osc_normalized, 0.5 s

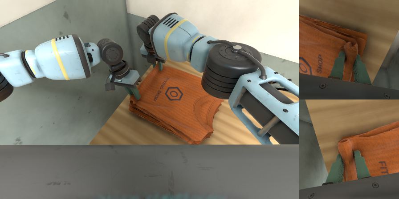R 640 -40 93, 13 -19 -97, -49 -87 10, 23. L 472 60 91, -18 -31 -93, 45 81 -36, 19. Base. Head 0 57. Camera 144 0 572, 54 0 -84, 0 -100 0

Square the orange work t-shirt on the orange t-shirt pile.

[0.036, 0.059, 0.025, 0.087, -0.040, 0.000, 0.52, 0.039, 0.071, 0.041, 0.007, 0.001, 0.000, 0.53, 0.000, 0.000, 0.000, 0.000, 0.000]
